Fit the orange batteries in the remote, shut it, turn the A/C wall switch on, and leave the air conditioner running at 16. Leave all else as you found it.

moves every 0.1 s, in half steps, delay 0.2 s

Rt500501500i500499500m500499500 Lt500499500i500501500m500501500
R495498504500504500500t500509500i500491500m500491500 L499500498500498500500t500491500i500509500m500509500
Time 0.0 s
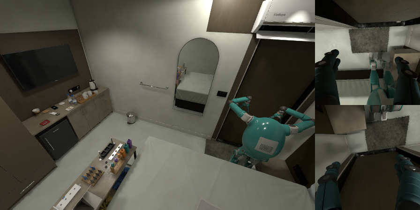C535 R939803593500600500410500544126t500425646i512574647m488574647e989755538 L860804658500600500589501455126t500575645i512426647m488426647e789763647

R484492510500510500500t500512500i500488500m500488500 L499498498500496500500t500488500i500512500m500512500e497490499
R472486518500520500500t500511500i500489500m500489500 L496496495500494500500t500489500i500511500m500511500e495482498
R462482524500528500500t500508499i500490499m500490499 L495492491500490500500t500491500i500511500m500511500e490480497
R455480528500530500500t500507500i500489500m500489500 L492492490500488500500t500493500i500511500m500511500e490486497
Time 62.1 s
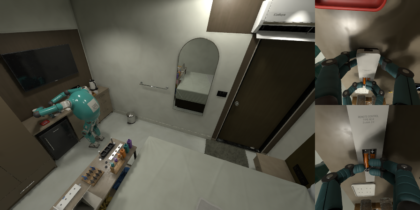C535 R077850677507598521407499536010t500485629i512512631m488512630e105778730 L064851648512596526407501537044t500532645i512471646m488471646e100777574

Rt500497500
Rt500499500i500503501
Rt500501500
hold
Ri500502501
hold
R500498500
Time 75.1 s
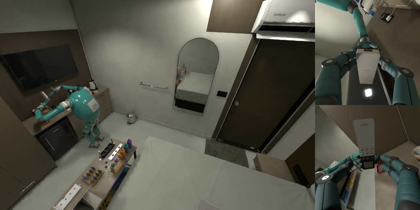C535 R059767692485507401420558516065t500458646i512540646m488541646e126792787 L063780673500478598418555513044t500531645i512470646m488470646e116797564

R495494493492500501500 L503492503
L503496501502500499500
hold
hold
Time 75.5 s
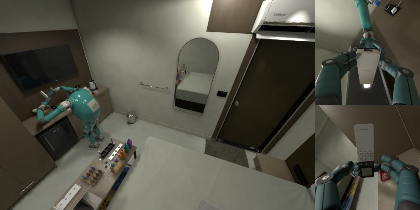C535 R057765690485500401419558512065t500458646i512540646m488541646e125795784 L064778674497473596419557514044t500531645i512470646m488470646e117800564

R499494490502500499500
R497490480504500499500
R496488472
R493488467504500499500
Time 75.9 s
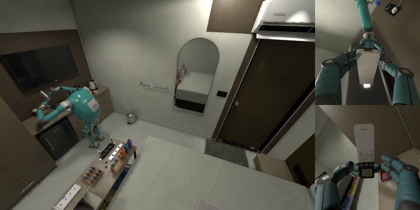C535 R057764688485501401420558513065t500458646i512540646m488541646e124793783 L064778674497473596419557514044t500531645i512470646m488470646e117800564

R493494467
R496498470
R498502477
R499500484 L500500500
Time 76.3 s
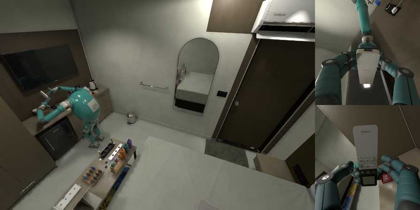C535 R056762681485503401420558514065t500458646i512540646m488541646e120791779 L064778674497473596419557514044t500531645i512470646m488470646e117800564

hold
hold
hold
Rt500508500i500492500m500492500
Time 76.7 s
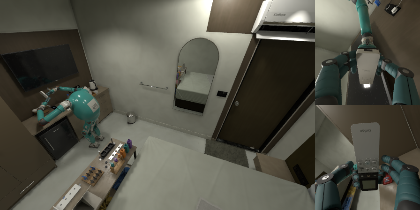C535 R055762679485503401420558514065t500458646i512540646m488541646e119791778 L064778674497473596419557514044t500531645i512470646m488470646e117800564

Rt500512500i500488500m500488500
Rt500512500i500488500m500488500
Rt500504500i500497500m500497500
Rt500511497i500492498m500492498
Rt500521493i500484496m500484496
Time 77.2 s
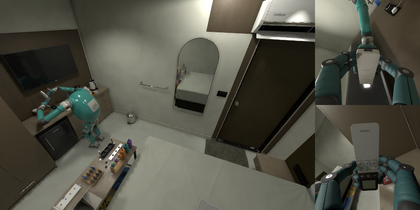C535 R055762679485503401420558514047t500467646i512532647m488532647e119791778 L064778674497473596419557514044t500531645i512470646m488470646e117800564

Rt500527490i500479494m500479494
hold
Rt500527491i500477494m500477494
Rt500526491
Ri500478494m500478494
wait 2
Lt500488497i500509498m500509498
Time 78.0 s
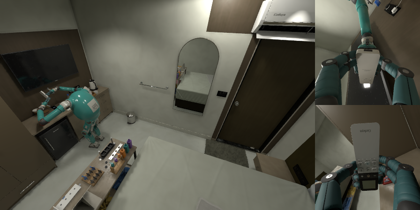C535 R055762679485503401420558514044t500470645i512531646m488531646e119791778 L064778674497473596419557514048t500534645i512469647m488469646e117800564

Rt500525492i500479495m500479495 Lt500501500i500501500m500501500
Lt500502500i500499500m500499500
Lt500502500i500497500m500497500
Lt500503500i500496500m500496500
Rt500524492 Lt500507500i500492500m500492500
Lt500510500i500490500m500490500
Ri500480495m500480495 Lt500508500
hold
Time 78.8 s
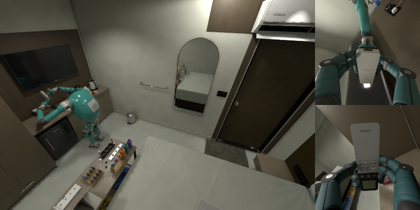C535 R055762679485503401420558514044t500470645i512531646m488531646e119791778 L064778674497473596419557514063t500541645i512461647m488461646e117800564

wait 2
R499500498
L499502496
L500502494
R501500504 L497506480
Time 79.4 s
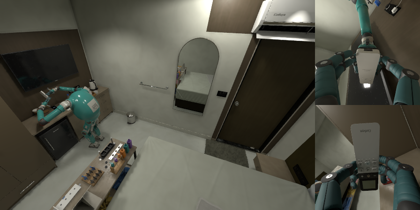C535 R055762679485503401420558514044t500470645i512531646m488531646e119791778 L064778673497473596419557514069t500544645i512458647m488458646e117800564

R501498510 L493510460
R503500520e507492514 L485512446504496501500
R505502528503500497500e512488521 L479512440513494500500
R506506530510500492500 L475504445520492497500
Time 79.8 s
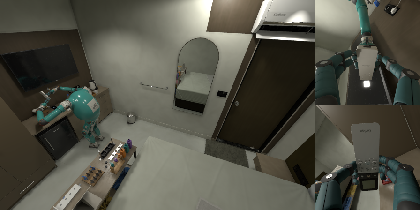C535 R055762680485503401420558514044t500470645i512531646m488531646e120791779 L063779667497472596419557514069t500544645i512458647m488458646e121800561

R506510523519498487500 L468496456527488497500
R506514517524498483500 L462490464531484498500
R507518514527500480500 L462490469534484499500
R506518513528500477500 L462490471535484498500
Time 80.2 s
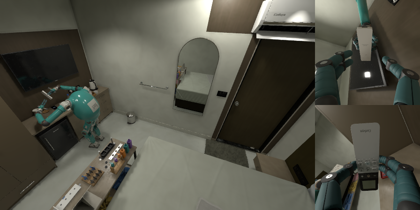C535 R057764686486514402424562519044t500470645i512531646m488531646e121784784 L056779656489457590419556517069t500544645i512458647m488458646e125809564

R506516511530500477500 L462488471535484496500
R506518511531500479500 L464488470533484497500
R506518511529500479500 L464486470533482497500
R505520507528500477500t500523493 L462488471533482497500
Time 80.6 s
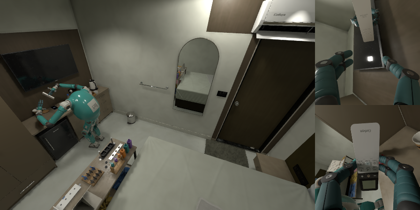C535 R058769688491537408436568534044t500470645i512531646m488531646e120773785 L047776649478436574417552520069t500544645i512458647m488458646e126821573

R504524505529502479500 L462488471534484499500
R506536498530506483500 L462486471535484498500
R506548487529512486500 L463486473535484496500
R505558479530516488500e490474484 L463486473533484497500
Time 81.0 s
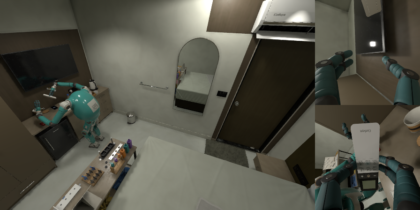C535 R060775690497557418447569550044t500470645i512531646m488531646e117765781 L039773641469420552415548522069t500544645i512458647m488458646e125830586

R507564477530518488500 L461486473533484497500
R506566475528518490500 L461486473533484497500
R505568473528518490500 L463484473533484497500
R507568472528520490500 L462486471533484497500
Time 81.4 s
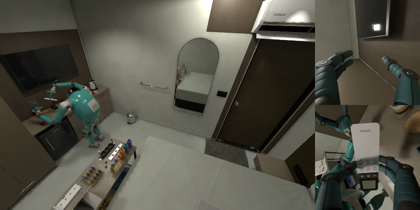C535 R061789686495575434461560570044t500470645i512531646m488531646e115761777 L030769634463411526413543524069t500544645i512458647m488458646e122833601

R507568472528520490500 L462486471533484497500
R505568473531518491500 L469488471533484493500
R505570473531520491500e479486440 L474492469531484487500
R505568471528520490500 L479498465528486484500
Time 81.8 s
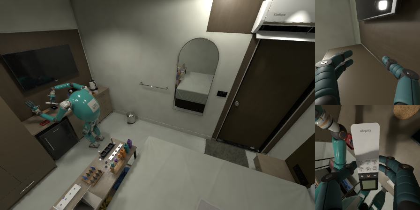C535 R062805680493588453477545586044t500470645i512531646m488531646e110759767 L022766627459409498411539523069t500544645i512458647m488458646e117832616

R505566471528518490500 L484500461527486480500
R505570473528518490500 L488504460526486478500
R505568473528520490500 L489500462526486478500
R505570473528520490500 L489502462526488476500
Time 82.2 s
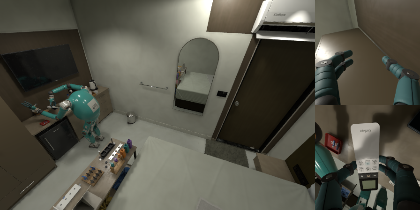C535 R063821674495597475493525597044t500470645i512530646m488531646e105760751 L017766618449418474414546522069t500544645i512458647m488458646e118833627

R504570475527516493500 L488502460526488476500
R504568480521512495500 L488502460526486478500
R502566487511508496500e502530451 L489500462526486478500
R501558496506504498500 L487500462526486476500
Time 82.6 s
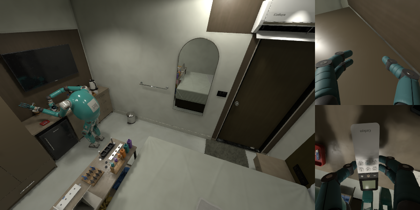C535 R064836669500600496507504600044t500469645i512530646m488531646e104766732 L014766608440435453421556524069t500544645i512458647m488458646e119829643

R500546500 L487500462526486476500
R500534500 L487500462524486479500
R502524499 L489500462524488479500
R500512500 L489500468521490482500
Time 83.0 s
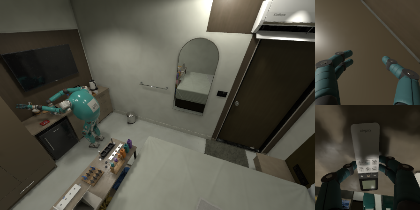C535 R064849668501600500510500599044t500469645i512530646m488531646e105772728 L011767598437459434429565528069t500544645i512458647m488458646e115816659

R500506500 L493500479514492487500
R500508500 L495504487507494491500
hold
L499500498502500499500
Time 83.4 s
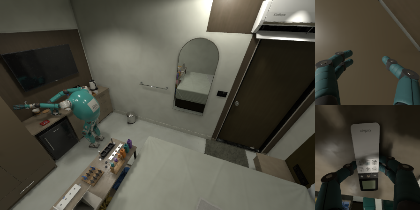C535 R064850668501600500510500599044t500470645i512530646m488531646e105773728 L010768592438473427434568531069t500544645i512458647m488458646e111804666

hold
L498498501
R500500500500500500500
hold
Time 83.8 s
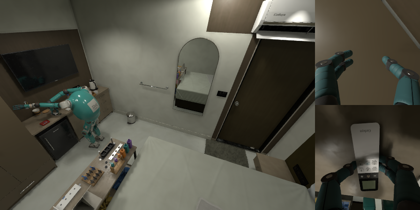C535 R064850668501600500510500599044t500470645i512530646m488531646e105773728 L009768592438474426434569531069t500544645i512458647m488458646e111804667

hold
hold
R500500500500500500500
hold
hold
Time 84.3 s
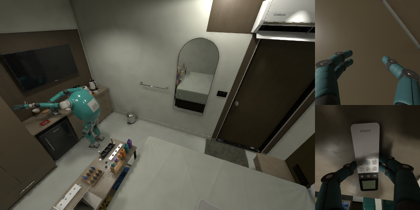C535 R064850668501600501510499599045t500469645i512531646m488531646e105773728 L009768592438474426434568531069t500544645i512458647m488458646e111803667

hold
Rt500516496i500486497m500486497
R500504500t500505499i500496499m500496499
R500508500t500499500i500501500m500501500
Rt500498500i500502500m500502500
Rt500497500i500503500m500503500
Rt500496500i500505500m500504500
Rt500488500i500512500m500511500
Rt500486500i500514500m500509500 L500500500
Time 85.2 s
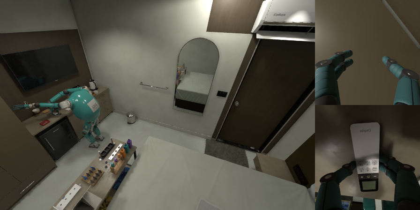C535 R064851668501600501510499599050t500466645i512533646m488534646e105773728 L009768592438474426434569531069t500544645i512458647m488458646e111804667

Rt500486500i500513500
Rt500491500i500509500
Rt500498500i500506500
Rt500502500i500501500m500500501
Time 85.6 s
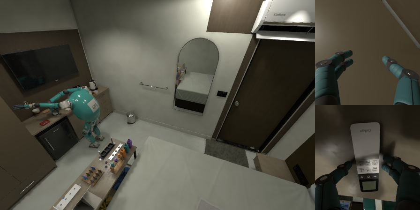C535 R064851668501600501510499599077t500451645i512547646m488542646e105773727 L009768592438474426434568531069t500544645i512458647m488458646e111804667

R501500502t500509500i500493500m500496500
R501498502t500515500i500487500m500491500
R500494500t500518499i500484500m500488499
R499478498t500498500i500501500m500504500
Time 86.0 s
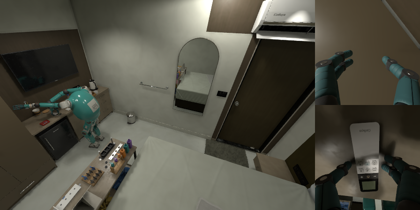C535 R064851668501600501510499599060t500461645i512540646m488537646e105773728 L009768592438474426434569531069t500544645i512458647m488458646e111804667

R500458500
R499442504498500501500
R498432511499500503500
R495430529501496508500i500501500
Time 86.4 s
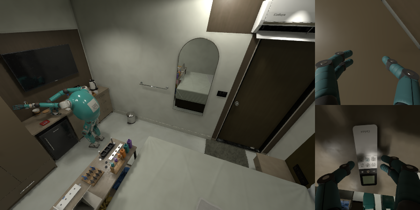C535 R064842668500600500510500599067t500458645i512542646m488541646e104768730 L009768592438474426434568531069t500544645i512458647m488458646e111804667

R495430546499492515500e501442563
R494432561500490517500e506440578
R493434570500490519500e512448583
R493436572499490522500e519452585
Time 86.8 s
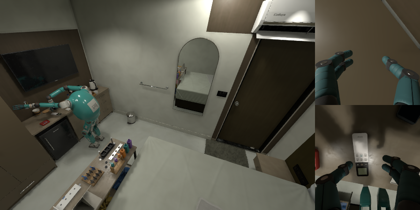C535 R063827678490600500505501600069t500456645i512543646m488543646e105756743 L009768592438474426434568531069t500544645i512458647m488458646e111803667

R493430570499488522500
R493436570500488519500
R493436570501488521500
R493436570501490521500
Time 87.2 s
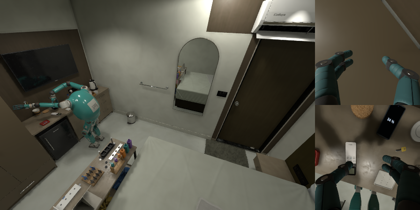C535 R061812694474597498496501600069t500456645i512543646m488543646e110746762 L009768592438474426434569531069t500544645i512458647m488458646e111804666

R493440566500490519500
R494454551499492515500
R497472533499496509500e524486532
R496486514e510490511
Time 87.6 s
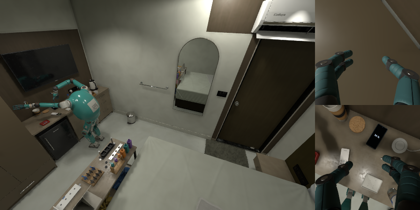C535 R060799708460592495489501599069t500456645i512543646m488543646e119741777 L009768592438474426434568531069t500544645i512458647m488458646e111804666

R499496503e502494499
hold
hold
hold
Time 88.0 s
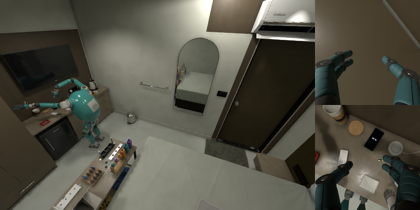C535 R059797710459591495488501599069t500456645i512543646m488543646e120739778 L009768592438474426434568531069t500544645i512458647m488458646e111804667

B495500500
B487500501
B478499502
B470499502
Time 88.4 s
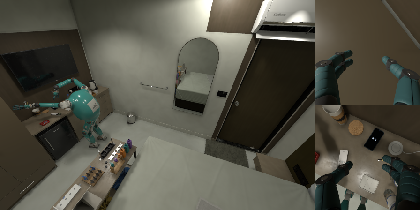C535 R061798709460591495488501599069t500456645i512543646m488543646e122739778 L011769592438474426435569531069t500544645i512458647m488458646e113804666

B463499502
B456498503
B450498504
B444498504
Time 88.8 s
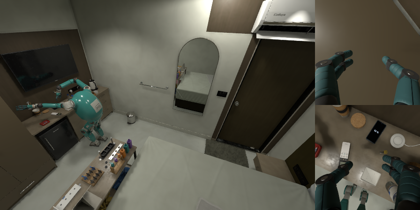C535 R077798706459591494487501599069t500456645i512543646m488543646e137739775 L028768588438474426434569531069t500544645i512458647m488458646e129804664

B440498504
B436497504
B434497505
B432497505
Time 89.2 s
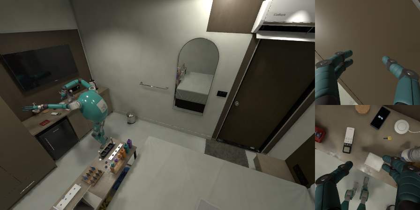C535 R103797701459591494486501599069t500456645i512543646m488543646e163739771 L055768583439474425434569530069t500544645i512458647m488458646e155804660

B432497505
B432498505
B433498505
B436498504
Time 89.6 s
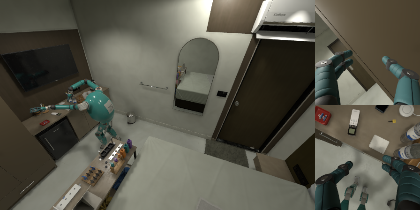C535 R133797697459591493485501599069t500456645i512543646m488543646e191739767 L087768577441474424433568529069t500544645i512458647m488458646e186804655

B440497504
B444497504
B449498504
B456499503
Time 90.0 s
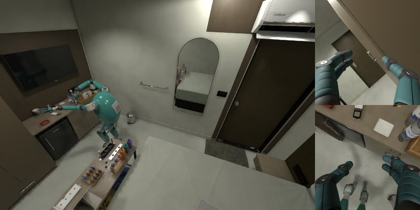C535 R163797692459591493483501599069t500456645i512543646m488543646e217739764 L119768572442474423433568528069t500544645i512458647m488458646e213804652

B463499502
B470499502
B477499502
B486499501
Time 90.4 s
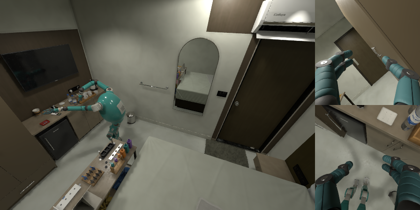C535 R177797690459591492483500598069t500456645i512543646m488543646e234739762 L134768570442474423433568528069t500544645i512458647m488458646e231804650

B494500501
B496501504
B493502510
B486503518
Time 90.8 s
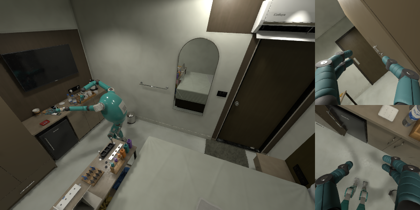C535 R180798689460591492482501598069t500456645i512543646m488543646e237739761 L138768568443474422433569527069t500544645i512458647m488458646e235804649

B479504527
B472505535
B467506542
B462507549
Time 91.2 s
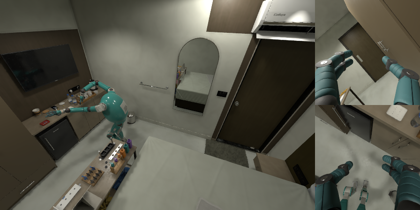C535 R189798673461591488473501596069t500456645i512543646m488543646e238739752 L158768549450474417430569521069t500544645i512458647m488458646e245804641

B457508555
B452509561
B449509566
B446509570
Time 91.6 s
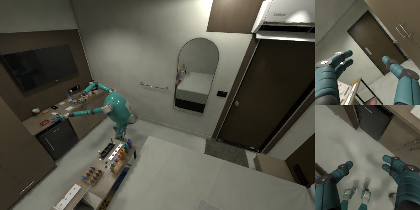C535 R206798650463591483459501591069t500456645i512543646m488543646e243739733 L194768522463474411428569510069t500544645i512458647m488458646e268804624

B443509574
B440509577
B438509579
B437509580
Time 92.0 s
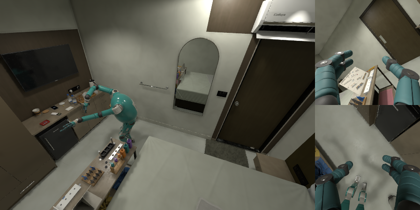C535 R237798620468591475439501579069t500456645i512543646m488543646e254739710 L254768493484474405428569493069t500544645i512458647m488458646e303804609

B437510581
B438510581
B439509580
B440509577
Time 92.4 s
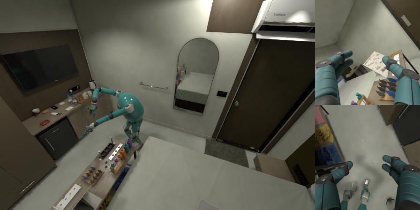C535 R284797594476591467419500559069t500456645i512543646m488543646e273739687 L336768477512474404432569473069t500544645i512458647m488458646e345804602

B442509574
B445509571
B448509567
B452508562
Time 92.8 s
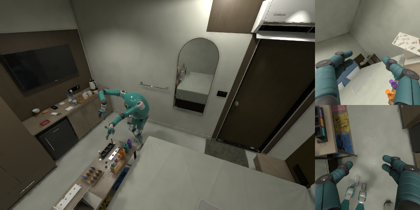C535 R321797584483591463409500542069t500456645i512543646m488543646e294739672 L395768480531474408439568460069t500544645i512458647m488458646e384804606

B456508556
B461507550
B467506544
B473505537
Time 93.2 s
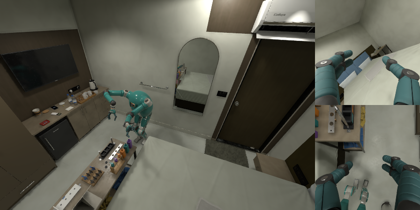C535 R354797582490591460403500525069t500456645i512543646m488543646e313739663 L446768493546474415447568450069t500544645i512458647m488458646e413804614

B478505529
B484504520
B490502512
B496501506
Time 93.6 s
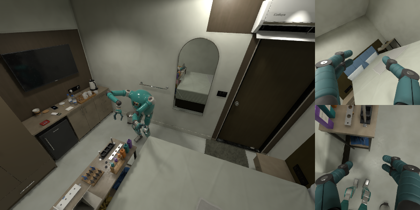C535 R372797583494591459401500516069t500456645i512543646m488543646e323739660 L472768503554474420452568445069t500544645i512458647m488458646e427804621

B500503507
B501507515
B501512526
B501517536
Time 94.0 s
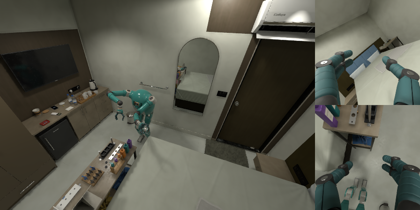C535 R376798581495591459401501513069t500456645i512543646m488543646e326739656 L478768504556474422454569444069t500544645i512458647m488458646e431804620

B501521546
B501525555
B501528562
B501531568
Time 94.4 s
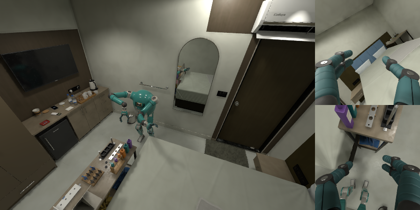C535 R402797569501591459400501499069t500456645i512543646m488543646e341739637 L514768507567474430462569438069t500544645i512458647m488458646e451804616

B501533572
B501534575
B501535577
B501535577
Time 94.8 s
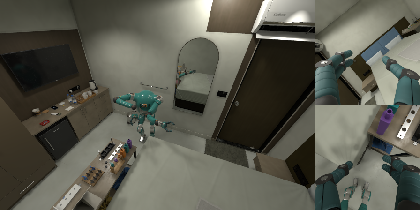C535 R452797557511591461403501474069t500456645i512543646m488543646e371739611 L575768524582474449478569431069t500544645i512458647m488458646e483804614

B501534576
B501532572
B501530567
B502528561
